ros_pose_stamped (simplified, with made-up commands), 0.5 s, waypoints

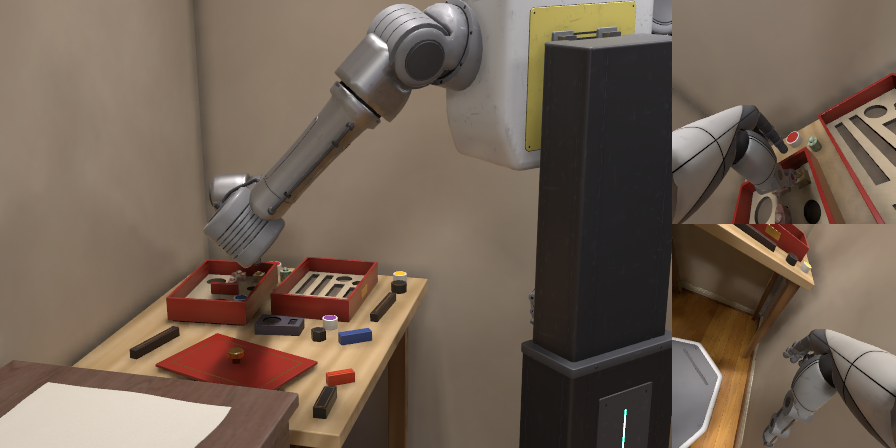R 224 -245 766, -12 -6 -99, 93 35 -13, 104, tips 9 -10 133, 25 112 135, 7 113 135, -11 113 131. L 643 244 885, 18 -14 -97, -77 59 -23, 15, tips 15 -28 134, 16 -73 135, 7 -47 75, -11 -45 66. Base. Camera -1107 1040 1519, 83 -47 -29, -50 -87 -2
right_pose: {position: {x: 0.2236, y: -0.2448, z: 0.7663}, orientation: {x: -0.567, y: -0.821, z: 0.059, w: 0.034}}
right_gripper: {position: 0.1037}
right_thumb: {thumb_x: 0.0088, thumb_y: -0.0100, thumb_z: 0.1331}
right_index: {index_x: 0.0249, index_y: 0.1123, index_z: 0.1349}
right_middle: {middle_x: 0.0065, middle_y: 0.1127, middle_z: 0.1353}
right_ring: {ring_x: -0.0114, ring_y: 0.1132, ring_z: 0.1313}
left_pose: {position: {x: 0.6429, y: 0.2442, z: 0.8847}, orientation: {x: -0.439, y: 0.891, z: -0.103, w: 0.049}}
left_gripper: {position: 0.0154}
left_thumb: {thumb_x: 0.0149, thumb_y: -0.0283, thumb_z: 0.1341}
left_index: {index_x: 0.0162, index_y: -0.0728, index_z: 0.1355}
left_middle: {middle_x: 0.0074, middle_y: -0.0469, middle_z: 0.0745}
left_ring: {ring_x: -0.0106, ring_y: -0.0452, ring_z: 0.0658}
base: {forward: 0.0000, left: 0.0000, turn_left: 0.000}

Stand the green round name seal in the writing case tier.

right_pose: {position: {x: 0.2242, y: -0.2457, z: 0.7658}, orientation: {x: -0.567, y: -0.821, z: 0.058, w: 0.035}}
right_thumb: {thumb_x: 0.0088, thumb_y: -0.0099, thumb_z: 0.1331}
right_index: {index_x: 0.0249, index_y: 0.1122, index_z: 0.1349}
right_middle: {middle_x: 0.0065, middle_y: 0.1127, middle_z: 0.1354}
right_ring: {ring_x: -0.0114, ring_y: 0.1130, ring_z: 0.1314}
left_pose: {position: {x: 0.6655, y: 0.1748, z: 0.8792}, orientation: {x: -0.523, y: 0.852, z: -0.020, w: 0.010}}
left_gripper: {position: 0.0145}
left_thumb: {thumb_x: 0.0148, thumb_y: -0.0294, thumb_z: 0.1341}
left_index: {index_x: 0.0161, index_y: -0.0720, index_z: 0.1354}
left_middle: {middle_x: 0.0064, middle_y: -0.0469, middle_z: 0.0778}
left_ring: {ring_x: -0.0106, ring_y: -0.0432, ring_z: 0.0708}
base: {forward: 0.0000, left: -0.0001, turn_left: 0.000}
